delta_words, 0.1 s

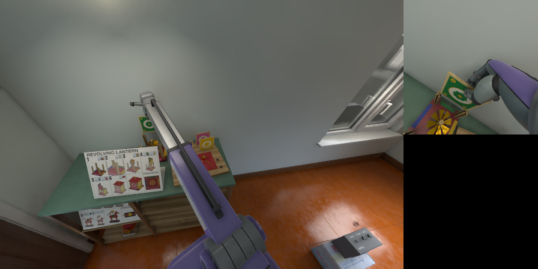R -389 532 826, -19 98 -2, -24 -2 97, 1, tips 16 39 122, 23 55 121, 7 54 123, -8 29 71, -17 31 63. Base. Camera 860, 0 65 76, 100 0 0

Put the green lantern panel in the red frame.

R down 12 tipright 1 close 1t499505499i500498499m500498499r500500499l501500500
